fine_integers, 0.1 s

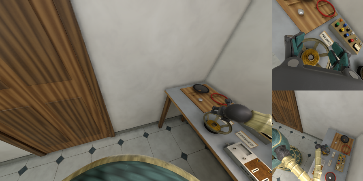R 634 -463 142, 60 -35 -72, -41 -91 10, 85. Base. Camera 132 19 667, 74 18 -65, 24 -97 0
63357,-46250,14220,26548,-5186,10351,8525,0,0,0

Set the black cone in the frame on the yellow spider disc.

66031,-46571,14597,25995,-2992,10765,8527,5,1,1
